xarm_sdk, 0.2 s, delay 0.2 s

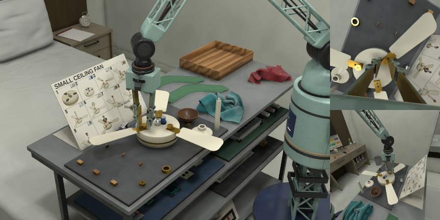R 789 188 915, 1 0 -100, 94 -33 1, 33. Base. Camera 627 1719 1885, 4 -86 -51, -100 -5 0
arm.set_servo_cartesian([788.8, 187.7, 915.4, 179.6, 0.0, 70.8])
arm.set_gripper_position(158)
base.move(0.0, 0.0, 0.0)

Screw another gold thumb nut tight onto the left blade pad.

arm.set_servo_cartesian([788.7, 187.8, 915.4, 179.6, 0.0, 70.9])
arm.set_gripper_position(80)
base.move(0.0, 0.1, 0.0)
